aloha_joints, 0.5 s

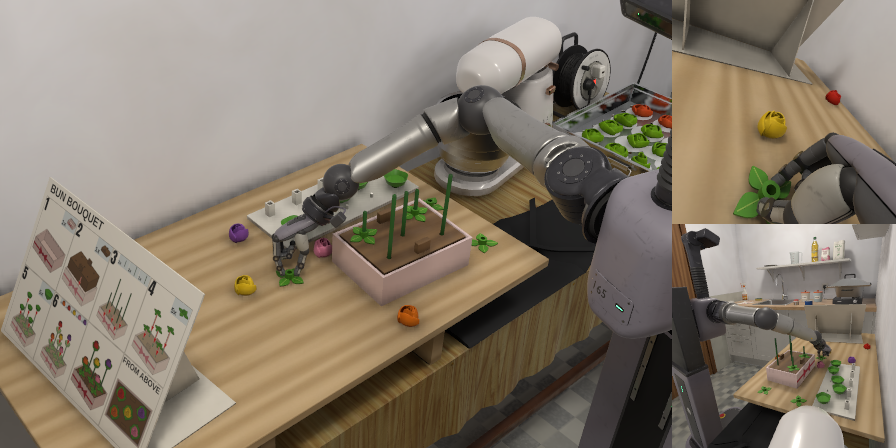R joints 55 94 95 84 -63 -20 6, 444 -494 138, 17 33 -93, 89 -45 0, 6, tips 12 24 104, 13 50 106, 6 36 57, -8 34 51. Torso joints 700. Base. Camera 908 656 1167, -35 -72 -59, -90 43 2
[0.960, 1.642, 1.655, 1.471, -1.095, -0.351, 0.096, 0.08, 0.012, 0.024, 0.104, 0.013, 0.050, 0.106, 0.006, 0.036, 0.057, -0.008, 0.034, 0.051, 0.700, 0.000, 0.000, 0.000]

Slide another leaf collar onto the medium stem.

[1.125, 1.702, 1.727, 1.415, -0.883, -0.732, -0.320, 0.00, 0.013, 0.029, 0.103, 0.014, 0.045, 0.104, 0.006, 0.036, 0.058, -0.008, 0.034, 0.051, 0.700, 0.000, 0.000, 0.000]
